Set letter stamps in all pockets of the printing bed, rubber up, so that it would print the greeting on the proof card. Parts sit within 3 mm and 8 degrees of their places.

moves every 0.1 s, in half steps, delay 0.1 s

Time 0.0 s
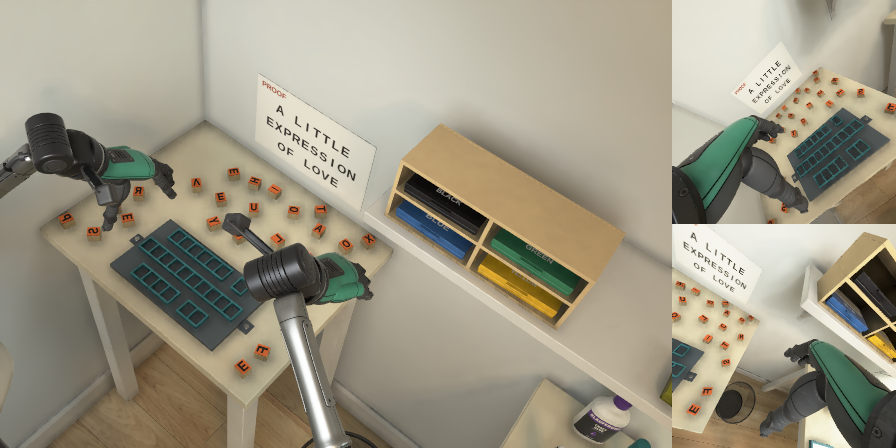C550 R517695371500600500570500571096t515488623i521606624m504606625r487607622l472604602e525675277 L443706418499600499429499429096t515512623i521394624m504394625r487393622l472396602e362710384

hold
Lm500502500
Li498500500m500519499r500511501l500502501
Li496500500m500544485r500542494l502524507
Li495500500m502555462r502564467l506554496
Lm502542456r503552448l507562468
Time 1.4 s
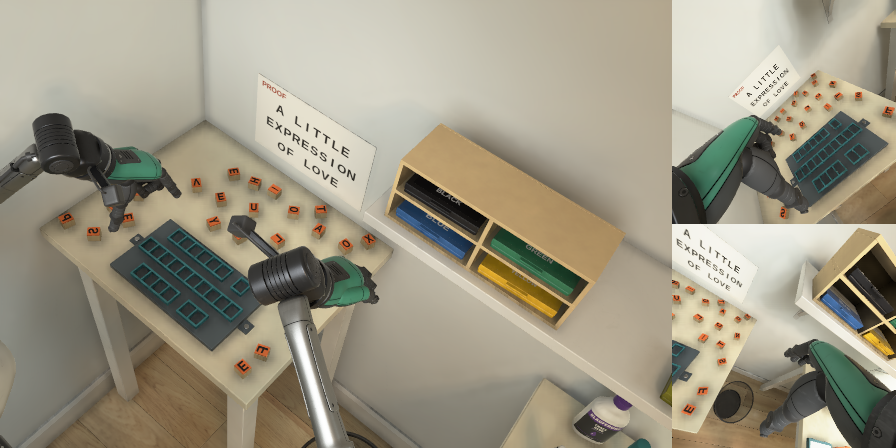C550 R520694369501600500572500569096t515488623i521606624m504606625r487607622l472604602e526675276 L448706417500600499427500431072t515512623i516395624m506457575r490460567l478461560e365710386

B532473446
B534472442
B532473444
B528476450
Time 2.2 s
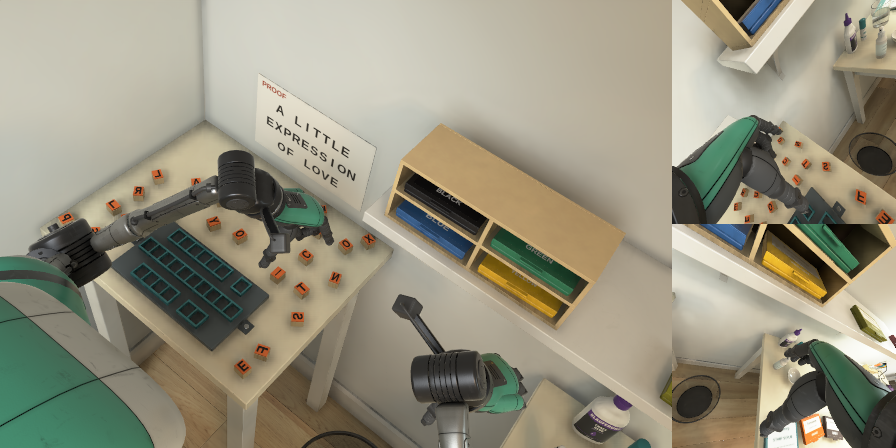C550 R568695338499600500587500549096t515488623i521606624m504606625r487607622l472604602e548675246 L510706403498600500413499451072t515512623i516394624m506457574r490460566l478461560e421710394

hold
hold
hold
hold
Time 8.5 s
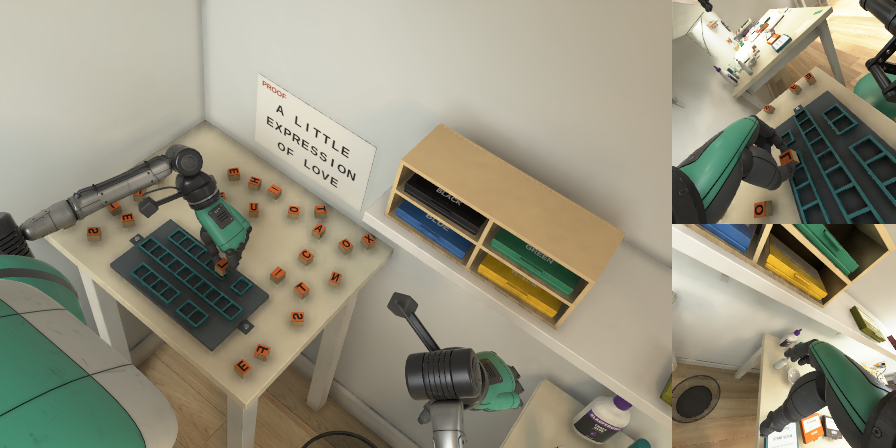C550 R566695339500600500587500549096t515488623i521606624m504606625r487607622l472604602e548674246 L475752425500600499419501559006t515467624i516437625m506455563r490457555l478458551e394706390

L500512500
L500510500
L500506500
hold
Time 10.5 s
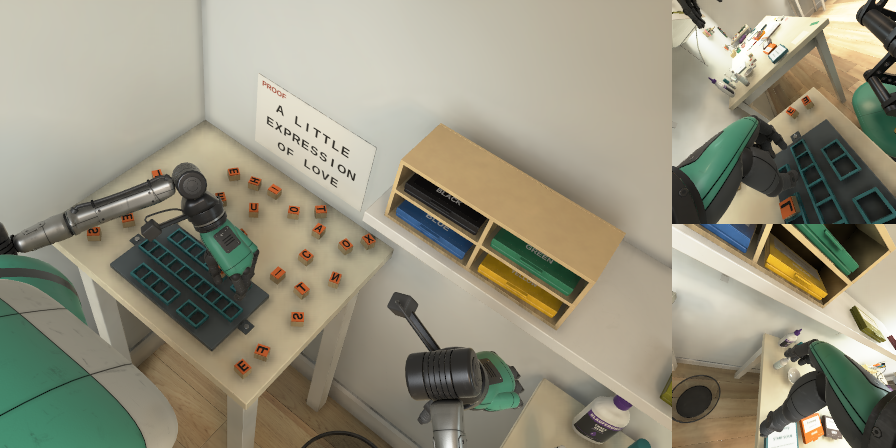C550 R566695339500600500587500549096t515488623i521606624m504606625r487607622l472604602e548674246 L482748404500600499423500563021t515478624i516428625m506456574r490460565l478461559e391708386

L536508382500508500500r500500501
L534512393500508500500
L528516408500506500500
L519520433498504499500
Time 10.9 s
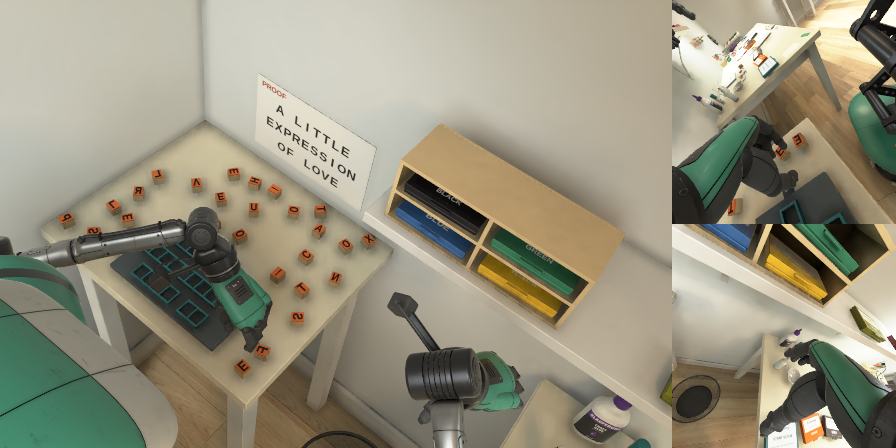C550 R566695339500600500587500549096t515488623i521606624m504606625r487607622l472604602e548674246 L488750384499600500426499567021t515478624i516428625m506456574r490460566l478461559e392711384

L512520457498502499500
L506512480
hold
hold
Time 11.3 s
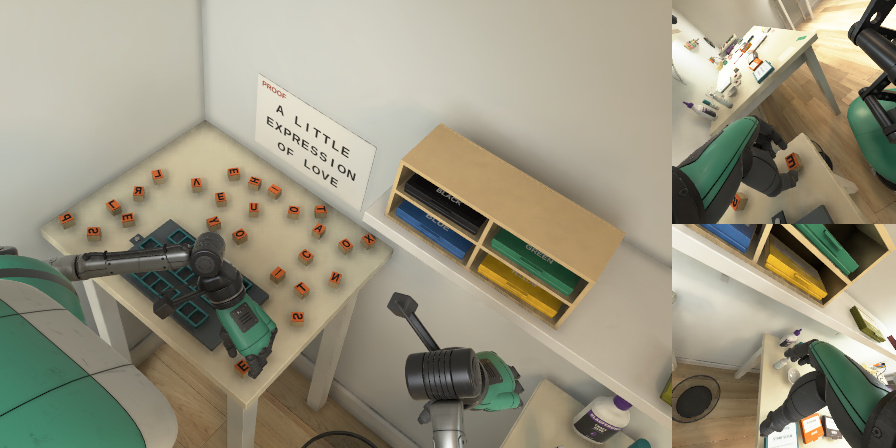C550 R566695339500600500587500549096t515488623i521606624m504606625r487607622l472604602e548674246 L490753376499600500427500568021t515478624i516428625m506456574r490460566l478461559e393713382

hold
L500506500t500495500i499504500
L500514500500502500500
L500518500i500504500
L500516500t500496500i500505500
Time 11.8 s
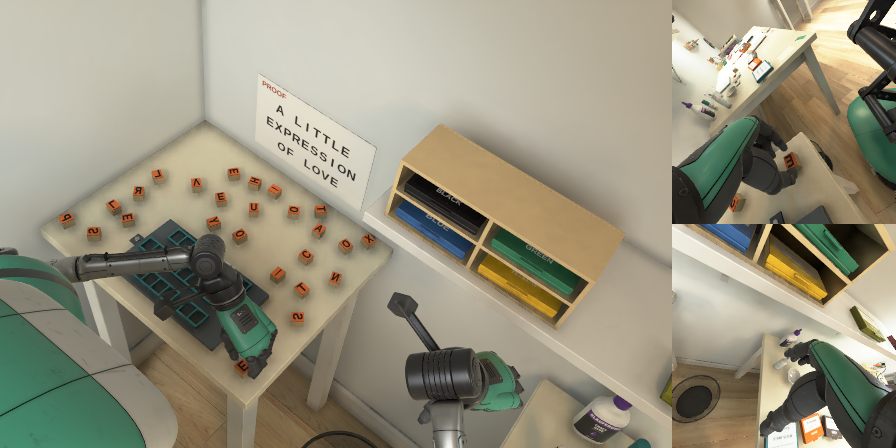C550 R566695339500600500587500549096t515488623i521606624m504606625r487607622l472604602e548674246 L490755376499600500427500569015t515474624i515431625m506456574r490460566l478461559e394714382

L500512500t500497500
L500508500t500496500i500505500
Lt500496500i500505500
Lt500498499i500503499
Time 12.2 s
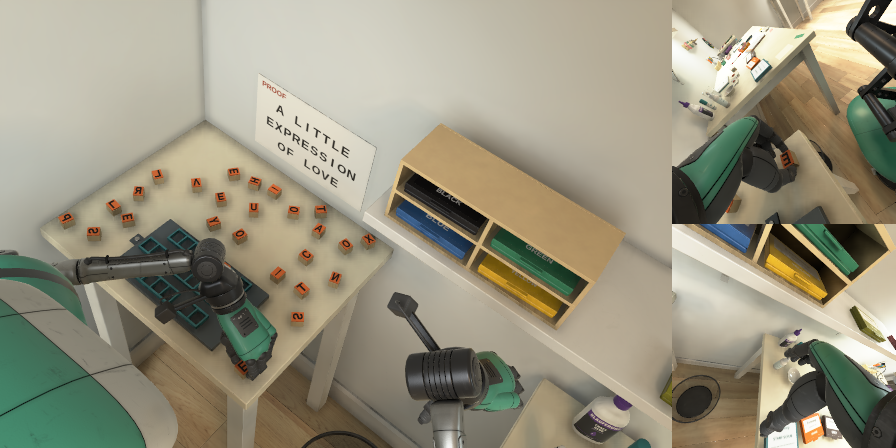C550 R566695339500600500587500549096t515488623i521606624m504606625r487607622l472604602e548674246 L490757376499600500427500569011t515471624i515435626m506456574r490460566l478461559e394714381

Lt500493498i501508498m500500498r500500498l501500499
Lt501488496i502513496m500500497r500500497l501499497
L499494502t501486496i502513496
L500486500t501485496i502513496m500500497r500500497
L500476500t501486496m500500497r500500497l501500498
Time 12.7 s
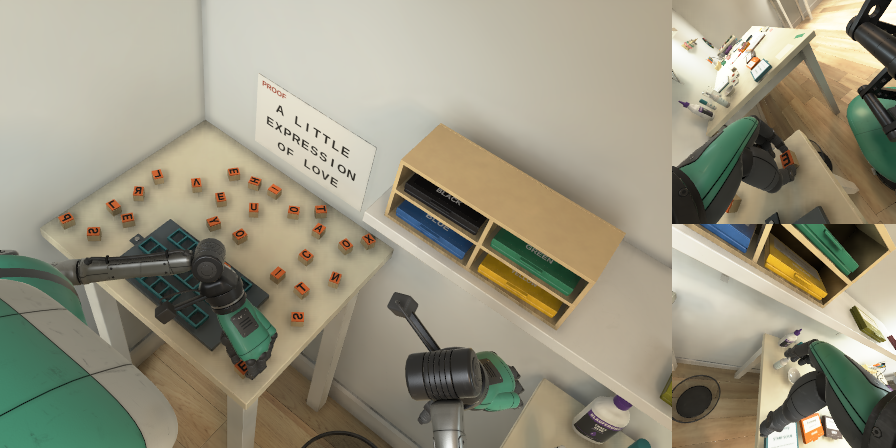C550 R566695339500600500587500549096t515488623i521606624m504606625r487607622l472604602e548674246 L490757376499600500427500569009t515470624i515436625m506456572r490460563l479460557e394714382

L499468502500498500500m500500497l500500498
L494464508500490500500m500500497r500500497l500500498
L486466517500478500500m500500497l500500498
L475470536500460500500m500500497r500499497l500499498
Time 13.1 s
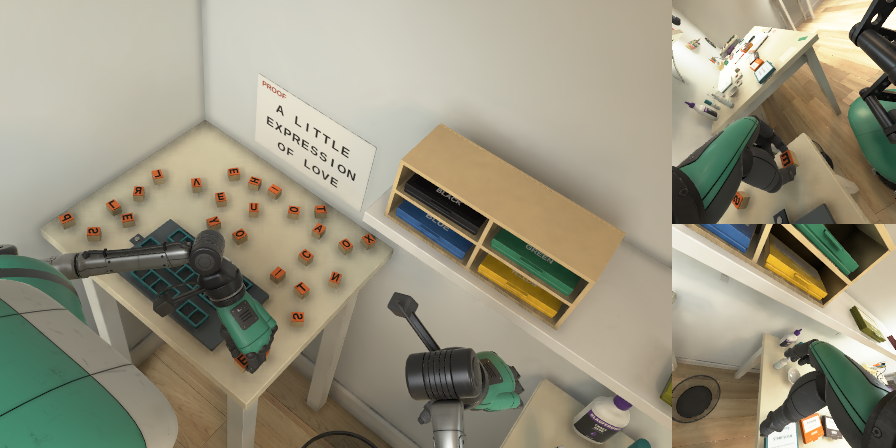C550 R566695339500600500587500549096t515488623i521606624m504606625r487607622l472604602e548674246 L490751377499600500425500567009t515470624i515436625m507456568r490460560l479460555e393713383

L464476553500440500500e448498460
L454486568500422500500m500500497r500499498l500499498e440506435
L450494577500412500500e448514424
L447498582499408502500e460516420
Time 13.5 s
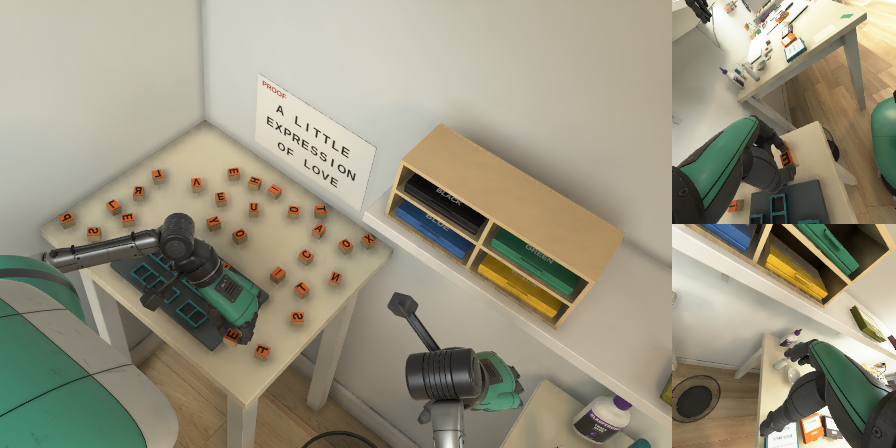C550 R566695339500600500587500549096t515488623i521606624m504606625r487607622l472604602e548675246 L483746387500600499405500533009t515470624i515436625m507456565r490459558l478459552e383712375

L447502582501406503500m500499499r500499499l500499499e477522424
L447500582502406501500
L447502582502406501500
L451504576502414501500
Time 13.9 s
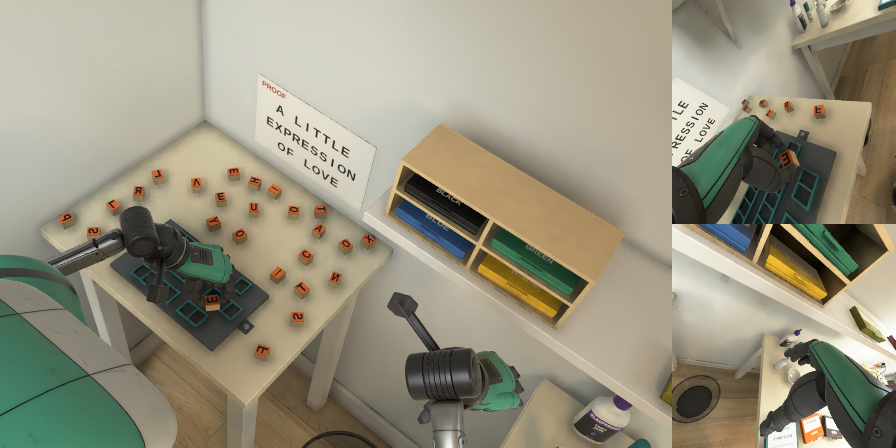C550 R566695339500600500587500549096t515488623i521606624m504606625r487607622l472604602e548675246 L472746403500600499405499468009t515470624i515436625m507455563r490458556l478458551e377716359

L459510564502426501500
L471518546502448501500
L481524528501466503500
L491518513
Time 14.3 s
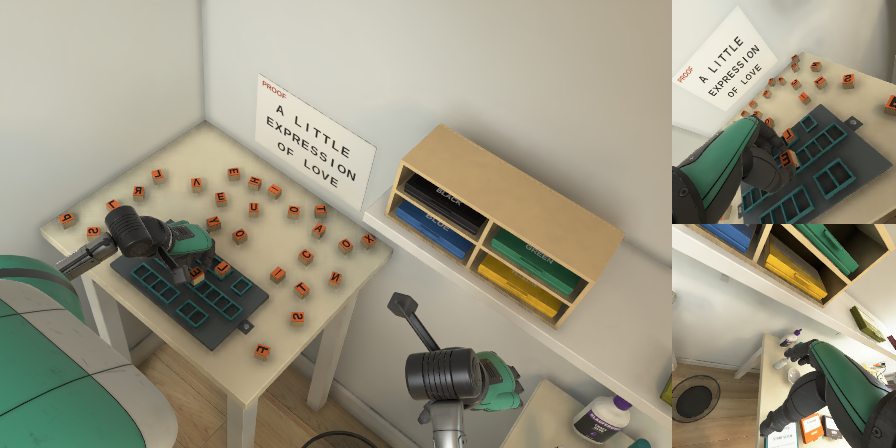C550 R566695339500600500587500549096t515488623i521606624m504606625r487607622l472604602e548674246 L464748417500600499434500425009t515470624i515436625m507455563r490458556l478458551e381721352

L498508503
hold
hold
L500500500500498500500
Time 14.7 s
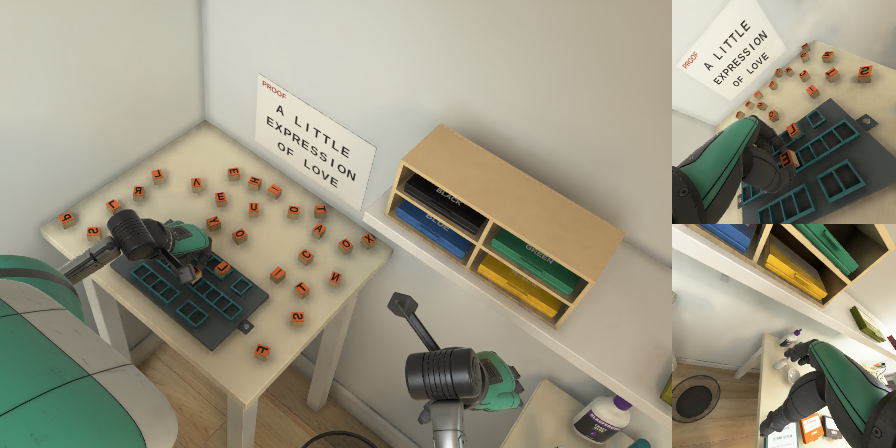C550 R566695339500600500587500549096t515488623i521606624m504606625r487607622l472604602e548674246 L463750418499600499439499421009t515470624i515436625m507455563r490458556l478458551e382722351

L502504501
L503508499500496500500
L503510499
L501508498
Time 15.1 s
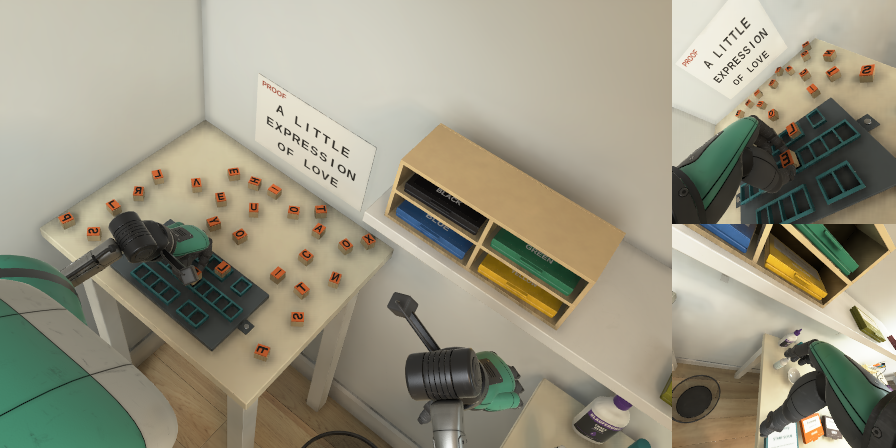C550 R566695339500600500587500549096t515488623i521606624m504606625r487607622l472604602e548674246 L463752418499600499441499419009t515470624i515436625m507455563r490458556l478458551e382723351

L500508500
L498510499
L500510500
L500508500
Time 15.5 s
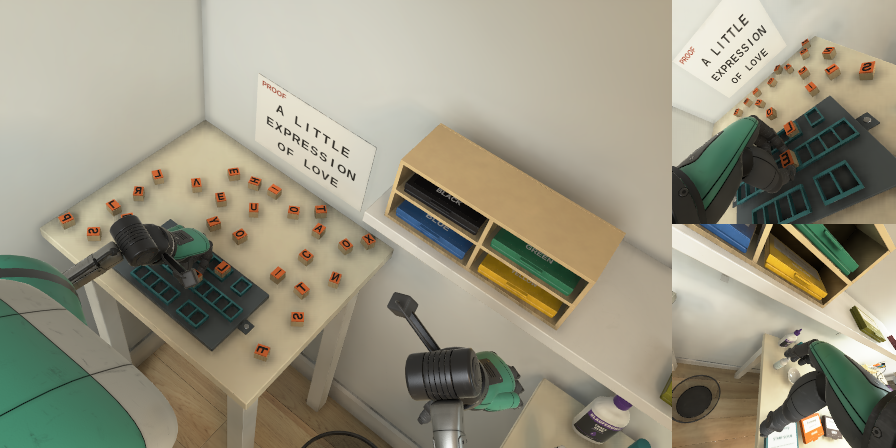C550 R566695339500600500587500549096t515488623i521606624m504606625r487607622l472604602e548674246 L463754418499600499441499419009t515470624i515436625m507455563r490458556l478458551e382723350

L500504500
hold
hold
L500502500t501493498i501507498
Lt500501500i500501500
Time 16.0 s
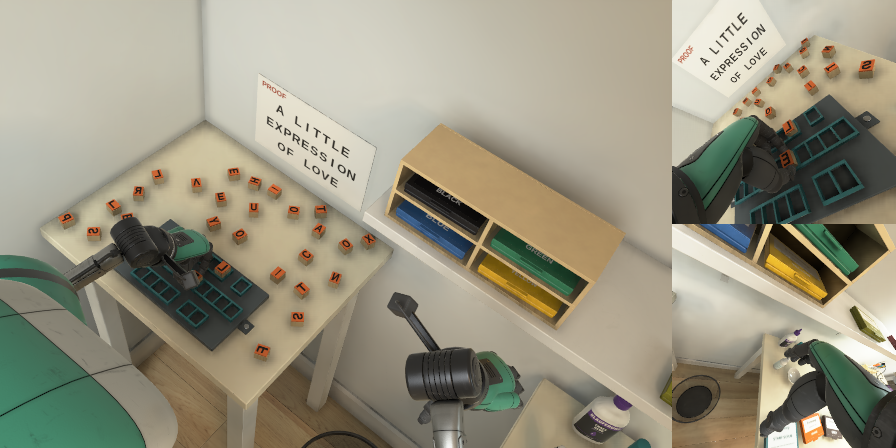C550 R566695339500600500587500549096t515488623i521606624m504606625r487607622l472604602e548674246 L463754418499600499441499419009t515470624i515436625m507455563r490458556l478458551e382723349

Li500499500
Lt500501500i500498500
L500496500t500502500i500498500
L500488500t500503500i500497500
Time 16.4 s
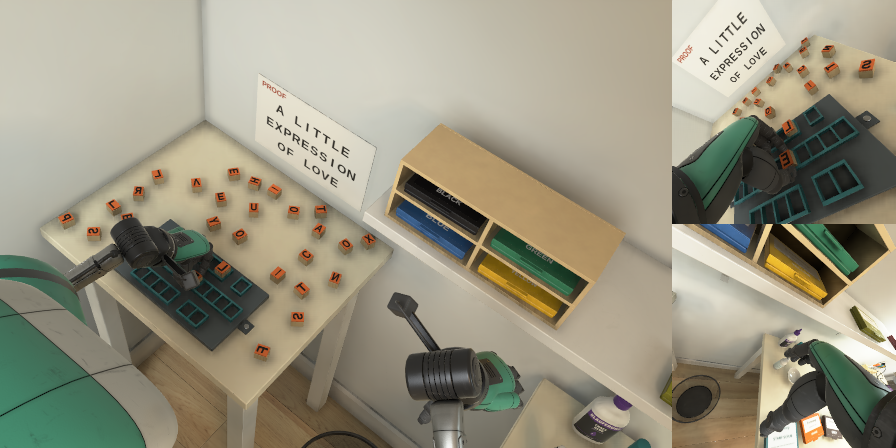C550 R566695339500600500587500549096t515488623i521606624m504606625r487607622l472604602e548675246 L463755418499600499441499419013t515472624i515434625m507455563r490458556l478458551e382723349

L500476500t500506500i500494500m500501504r500500503l500501503
L499470502m500501506r500501504
L492472512500496500500m500500506r500503505l501502506
L484480523500492500500m499500506r500501505l500501503
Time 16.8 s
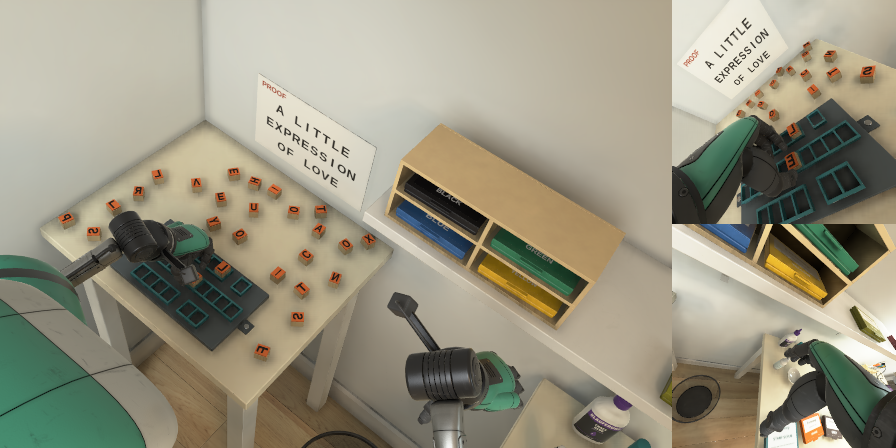C550 R566695339500600500587500549096t515488623i521606624m504606625r487607622l472604602e548674246 L462749419499600499442499419021t515478624i515428625m507456568r490459560l478459554e382723351

L468488544500482500500m499501505r500500504l500500503
L454496565500474500500m500501504r500499503l500500502
L440498585500468500500m500500502r500500502
L432500597502464501500r500500502
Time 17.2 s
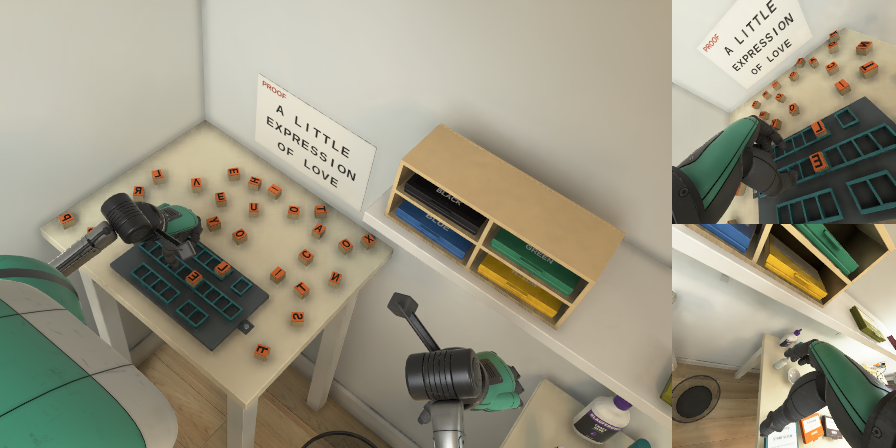C550 R566695339500600500587500549096t515488623i521606624m504606625r487607622l472604602e548674246 L455748429499600499453499412021t515478624i515428625m506457573r490459564l478460557e384723353

L427500600502460501500m500500501l501500501
L427500600500460500500
L429502602500460500500
L430506600502460501500l500501501e516490547
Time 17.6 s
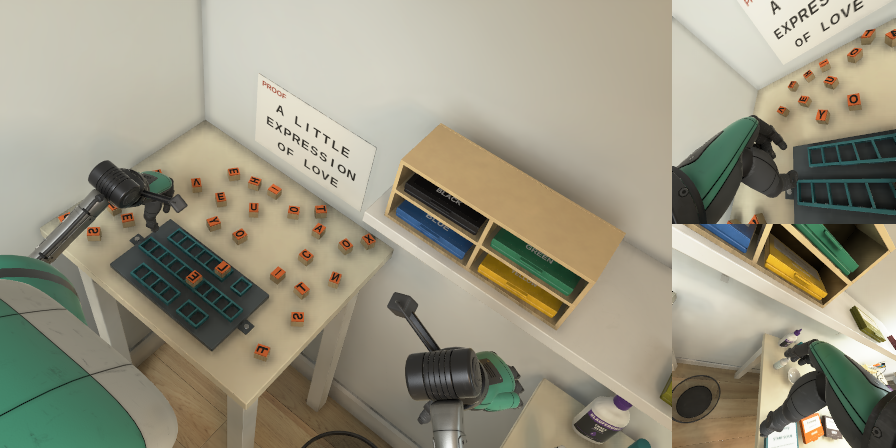C550 R566695339500600500587500549096t515488623i521606624m504606625r487607622l472604602e548674246 L439748452500600498482498402021t515478624i515428625m506457574r490459566l479460559e388723362

L437514590502464501500
L445518578502470501500
L459520557502478501500
L474518535502486501500
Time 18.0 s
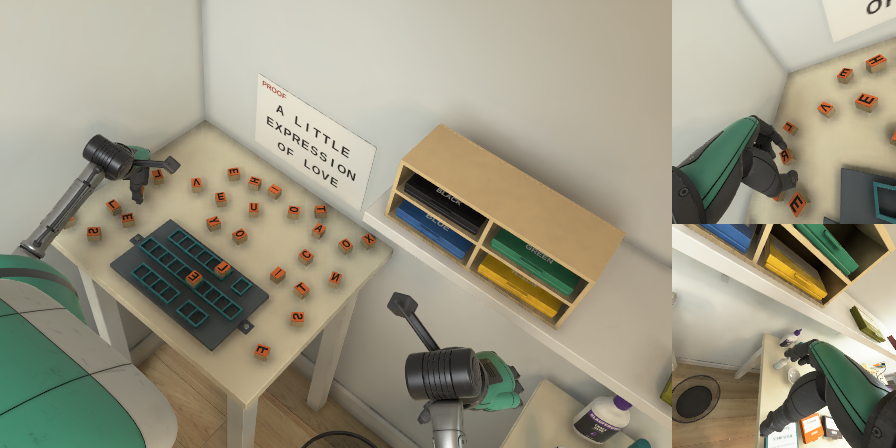C550 R566695339500600500587500549096t515488623i521606624m504606625r487607622l472604602e548674246 L428752468500600498504498400021t515478624i515428625m506457574r490459566l478461559e392721370

L489512517503492502500
hold
hold
hold
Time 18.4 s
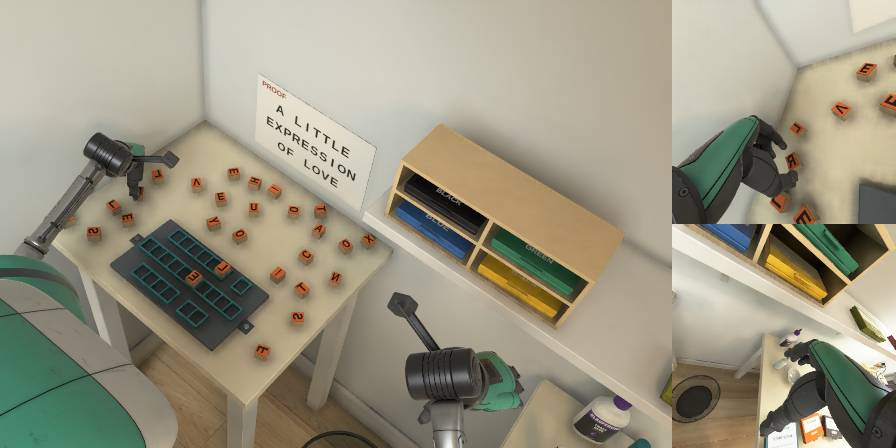C550 R566695339500600500587500549096t515488623i521606624m504606625r487607622l472604602e548674246 L426753471499600499508499400021t515478624i515428625m506457574r490459566l478461559e393721371

L500508500t500496500i500505500
L500514500
L500518500i500505500
L500516500t500497501i500505500
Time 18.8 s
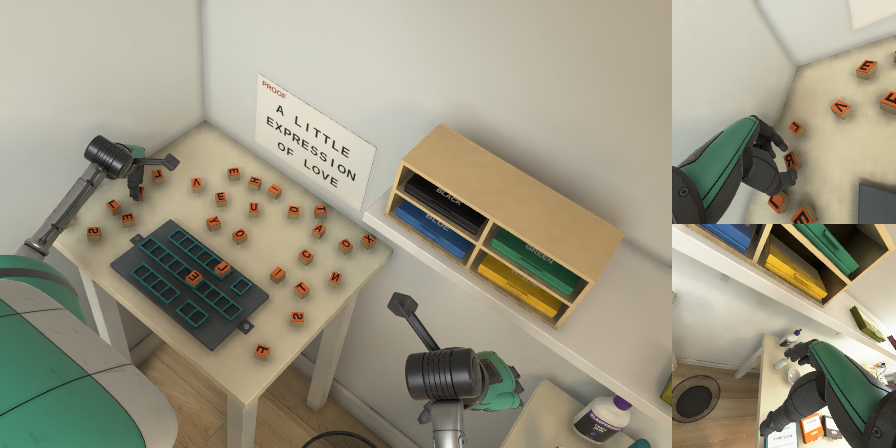C550 R566695339500600500587500549096t515488623i521606624m504606625r487607622l472604602e548674246 L426756471499600500508500400015t515475624i515432625m506457574r490459566l478461559e393722370

L500512500t500497501i500505500
L501508498t500496500i500505500
Lt500494500i500506500
Lt500496499i500503499
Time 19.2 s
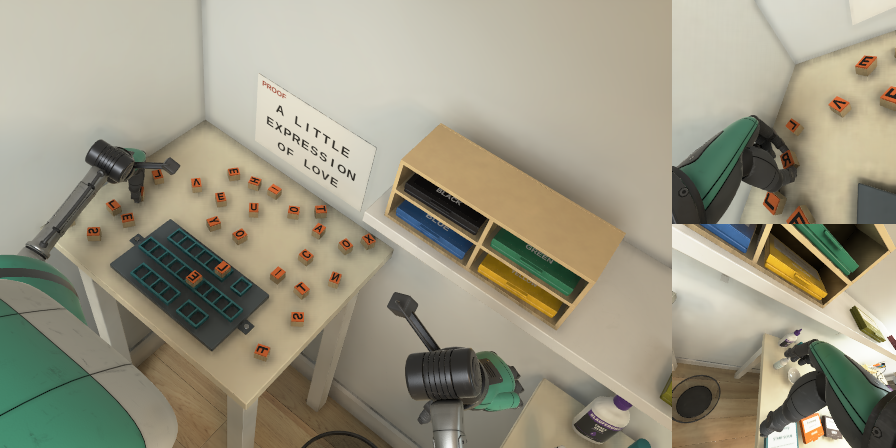C550 R566695339500600500587500549096t515488623i521606624m504606625r487607622l472604602e548674246 L426758471499600500508500400011t515472625i515436626m506457574r490459566l478461559e393722370

Lt501492498i501508497m500500498r500500499l500500499
Lt501486496i502513495m500500497r500500497l501500497
L499494502t501485495i502515495
L500486500m500500497r500500497l501499497
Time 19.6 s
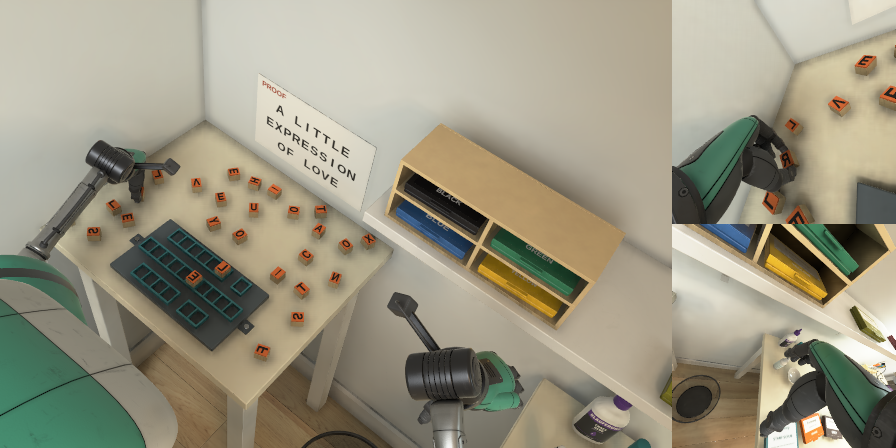C550 R566695339500600500587500549096t515488623i521606624m504606625r487607622l472604602e548674246 L426758471499600500508500400009t515471625i515437625m506457572r490459564l479461558e393722370

L500474500m500500497r500500497l501499497
L501468498m500500497
L508464488498504499500m500500497r500500497l500500498
L518464476498508499500
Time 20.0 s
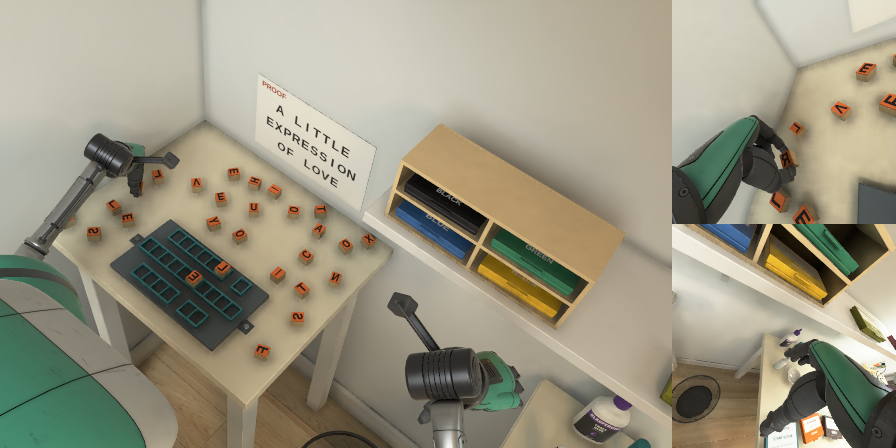C550 R566695339500600500587500549096t515488623i521606624m504606625r487607622l472604602e548674246 L427752470500600499507499400009t515471624i515437625m507456568r490460560l479460554e393721370

L535468451500518500500m500500497r500500497l500500498
L553476429500526500500
L567486408500534500500m500500497r499499498l500499498e478508458
L575494396500538500500
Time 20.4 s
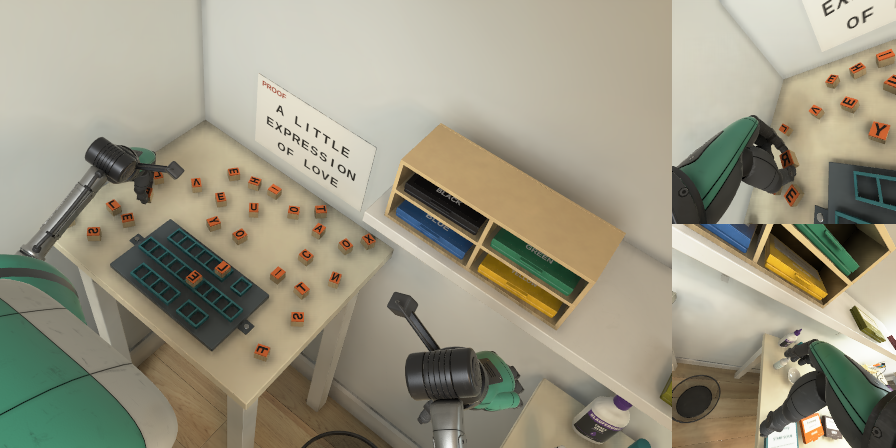C550 R566695339500600500587500549096t515488623i521606624m504606625r487607622l472604602e548674246 L437746457500600500490500401009t515471624i515437625m507456565r490459558l479460552e390723364

L581500391499542502500
L581500391498542499500m500499498r500499499l500499499
L581500391498542499500
L580500392498540499500
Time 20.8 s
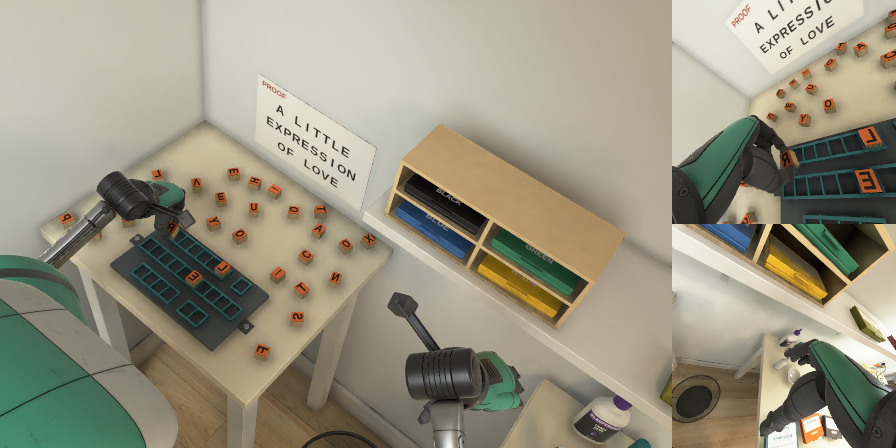C550 R566695339500600500587500549096t515488623i521606624m504606625r487607622l472604602e548675246 L453746434499600500462500408009t515471624i515437625m507456563r490458557l478458551e386724355

L574504401498536499500r500499499
L564508416498532499500e491496489
L546508439498524499500
L527506463498516499500
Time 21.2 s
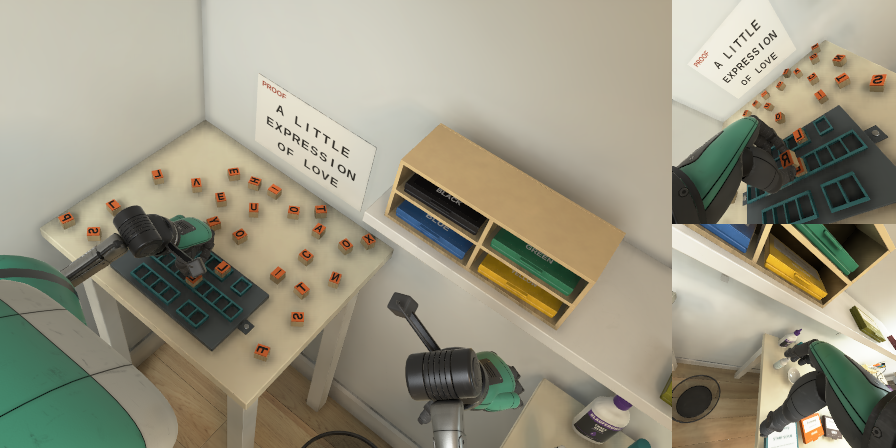C550 R566694339500600500587500549096t515488623i521606624m504606625r487607622l472604602e548674246 L466747417499600500442499418010t515471624i515437625m507455562r490458556l478458551e384723353

L512504482
hold
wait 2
L502502501
L502506501500496500500
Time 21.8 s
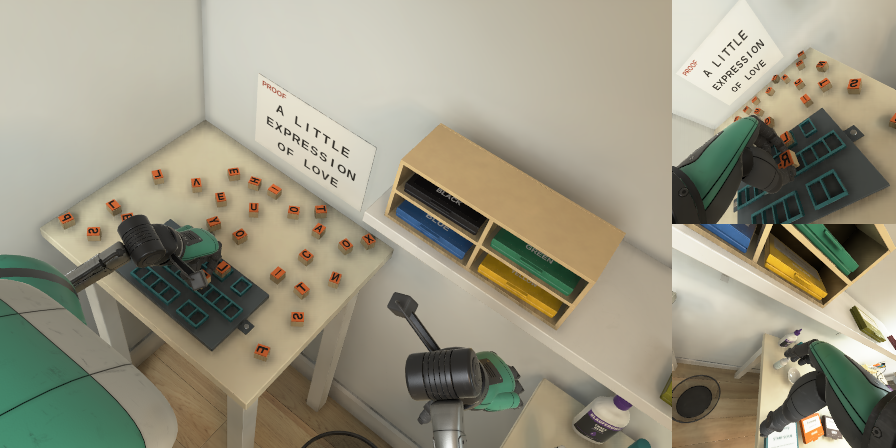C550 R566695339500600500587500549096t515488623i521606624m504606625r487607622l472604602e548674246 L468748415499600500440499420010t515471624i515437625m507455562r490458556l478458551e384724352

L502508501
L500510500
L500510500500498500500
L498512499
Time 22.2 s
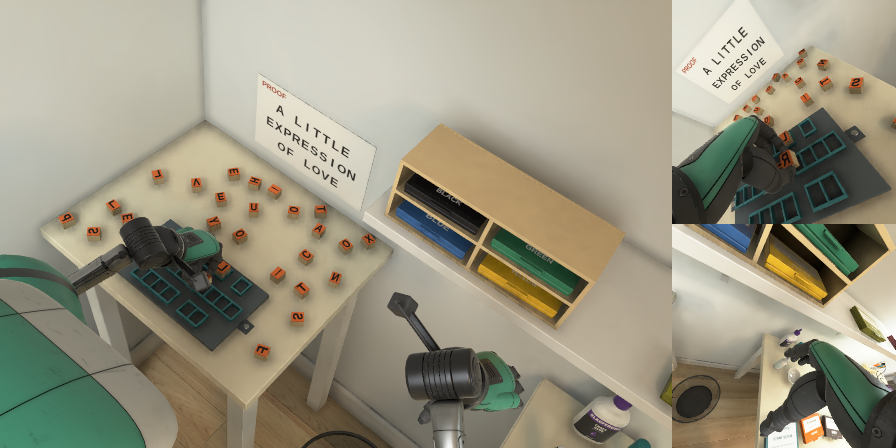C550 R566695339500600500587500549096t515488623i521606624m504606625r487607622l472604602e548674246 L468750415499600500441499419010t515471624i515437625m507455562r490458556l478458551e385724351

L500510500
L500510500
L500510500
L498510499
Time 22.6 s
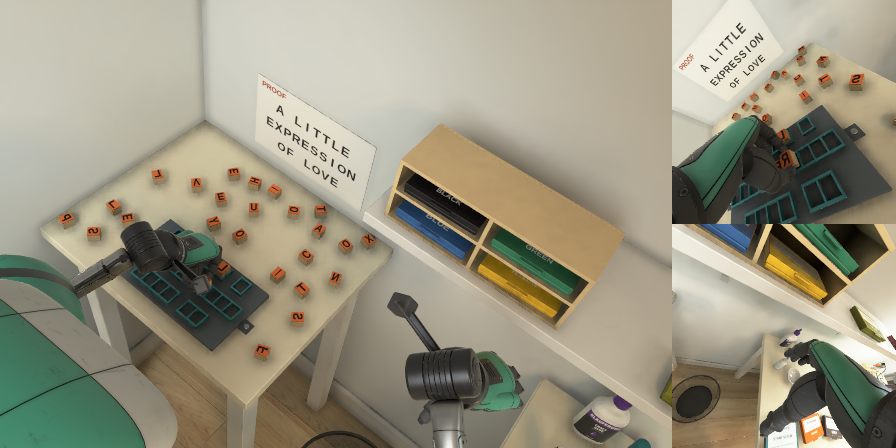C550 R566695339500600500587500549096t515488623i521606624m504606625r487607622l472604602e548674246 L468752415499600500442499419010t515471624i515437625m507455562r490458556l478458551e385724350

L500510500
L500510500
L500508500
hold
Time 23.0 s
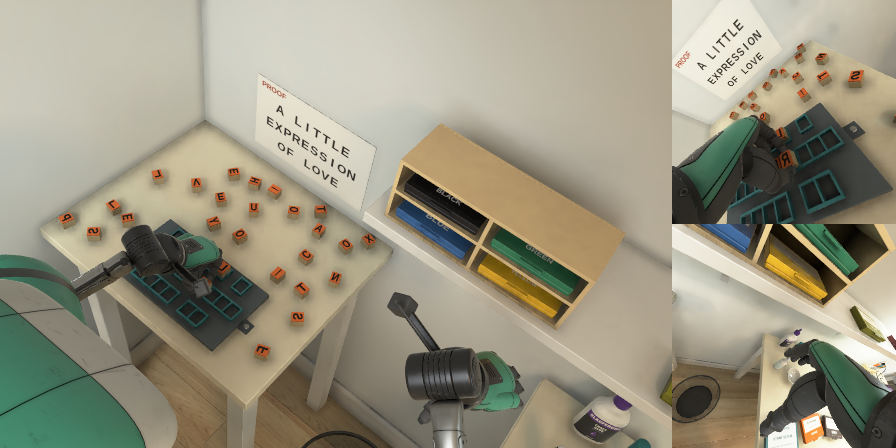C550 R566695339500600500587500549096t515488623i521606624m504606625r487607622l472604602e548674246 L468754415499600500442499419010t515471624i515437625m507455562r490458556l478458551e384724350

hold
hold
L500502500t501493498i501507498
Lt500499500i500501500
Lt500501500i500499500
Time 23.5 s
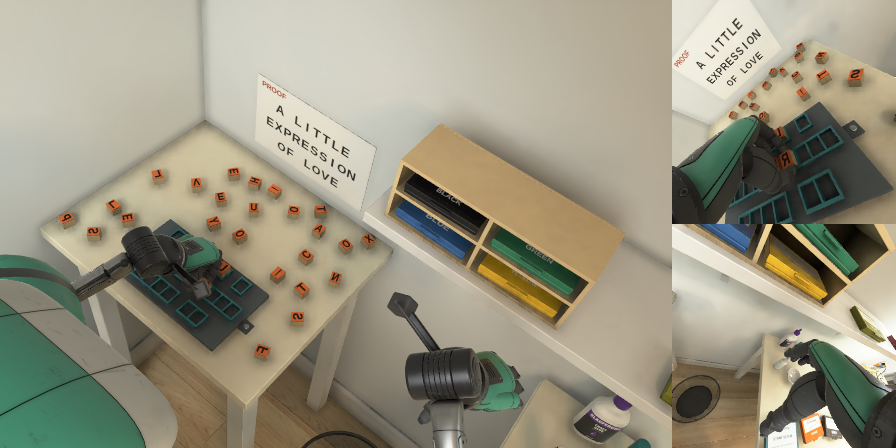C550 R566695339500600500587500549096t515488623i521606624m504606625r487607622l472604602e548674246 L468755415499600500442499419010t515472624i515437625m507455562r490458556l478458551e384724349

L500498500t500501500i500498500
L500494500t500502500i500498500
L500488500t500502500i500497500
L500478500t500506500i500493500m500501504r500500503l500501503
L502472501t501505500m500502507r500501504
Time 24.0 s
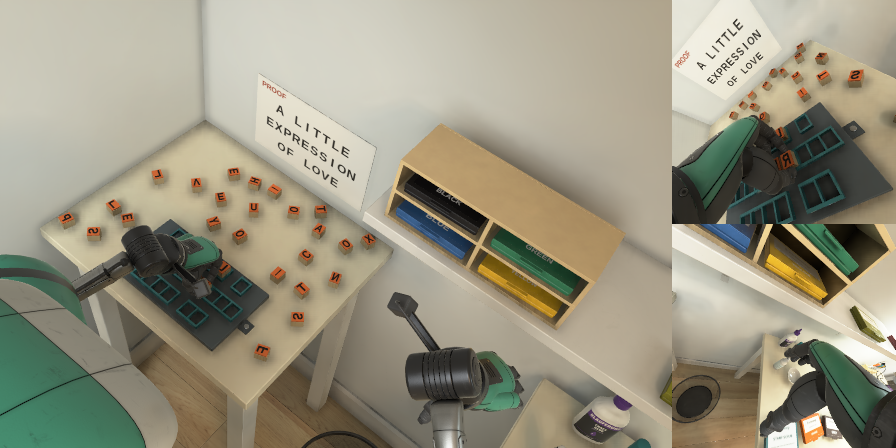C550 R566695339500600500587500549096t515488623i521606624m504606625r487607622l472604602e548674246 L468754415499600500442499419014t514474624i515434625m507455562r490458556l478458551e384724350

L510472507m500502508r500502507l501502506
L524476518t500501500m500500506l500501503
L546486536500498500500m500499505r500500504
L568496553r500500502l500500502
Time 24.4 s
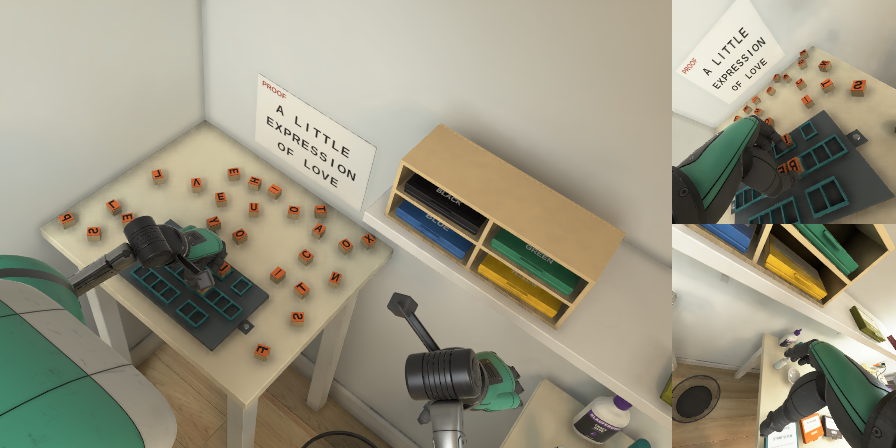C550 R566694339500600500587500549096t515488623i521606624m504606625r487607622l472604602e548674246 L471748417500600500442499419021t515479624i515428625m507457571r490460563l478460556e390725357

L587500568500496500500r500500502
L599498579500494500500r500500502
L604498582r500500502l500500502
L605500581501496498500
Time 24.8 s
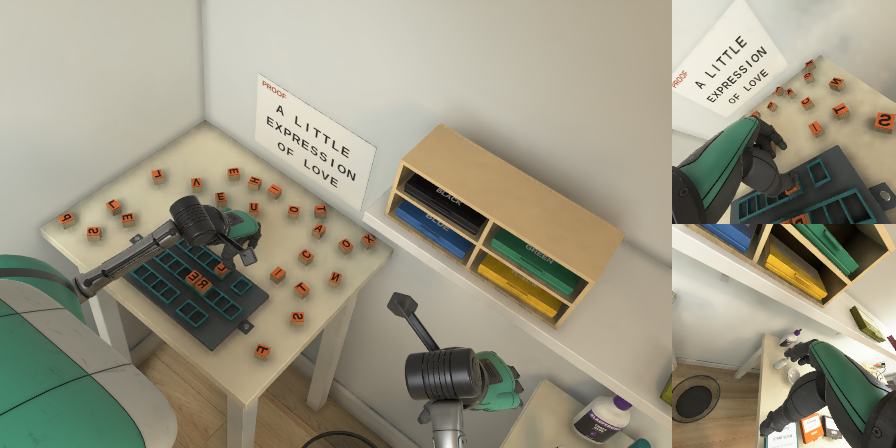C550 R566695339500600500587500549096t515488623i521606624m504606625r487607622l472604602e548674246 L487748429499600499444499417022t515479624i515428625m507457574r490459565l478460558e404726369

L605502581501494498500
L603506579l501500501
L595512574503496499500
L583518563503496499500
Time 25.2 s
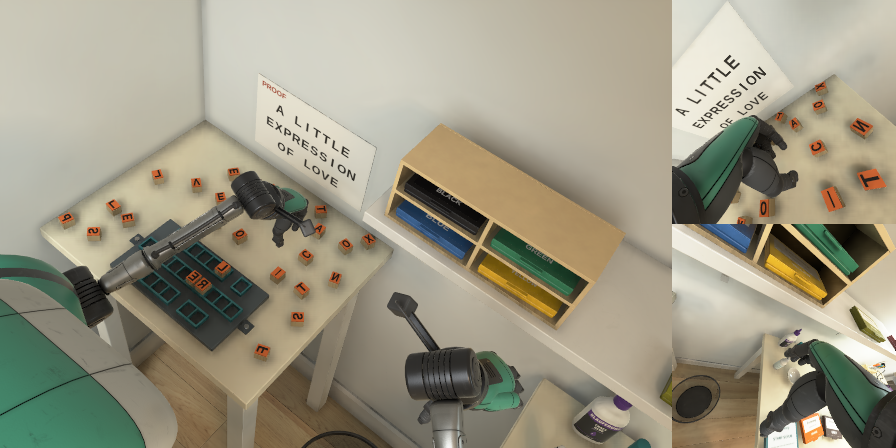C550 R566694339500600500587500549096t515488623i521606624m504606625r487607622l472604602e548674246 L508749446499600498447498415022t515479624i515428625m507457574r490459566l478460559e427721381

L559520545
L537520527
L517514511
L506506502
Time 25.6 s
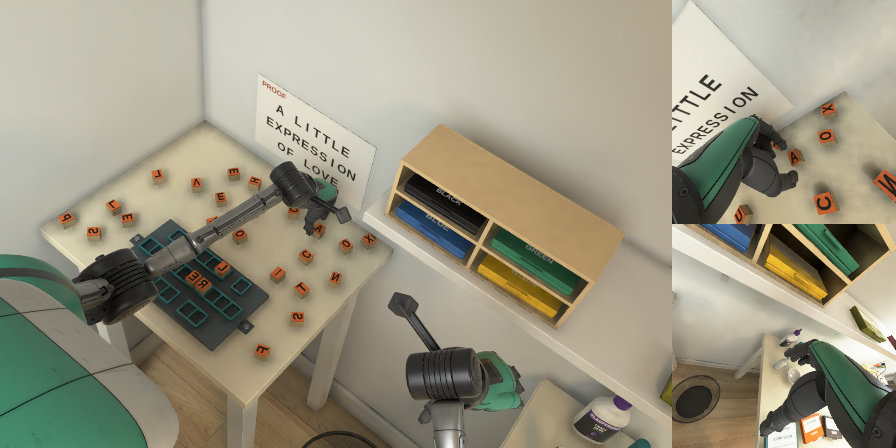C550 R566695339500600500587500549096t515488623i521606624m504606625r487607622l472604602e548674246 L521753456498600499448498414022t515479624i515428625m507457574r490459566l479460560e441715385

hold
hold
L500508500t500497500i500502500
L500514500t500495500i500505500
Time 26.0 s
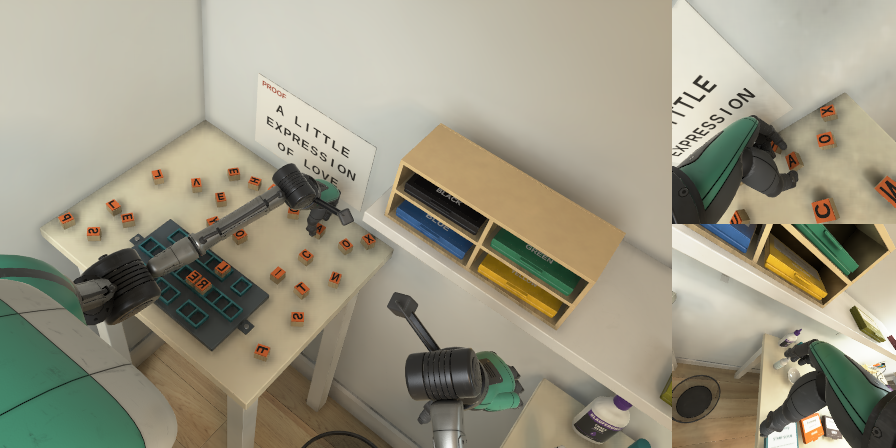C550 R566695339500600500587500549096t515488623i521606624m504606625r487607622l472604602e548674246 L521754457499600500448499414022t515479624i515428625m507457574r490459566l479460560e442715385

L501518498
L501518498t500496500i500505500
L500514500t500496500i500505500
L500508500t500496500i500505500
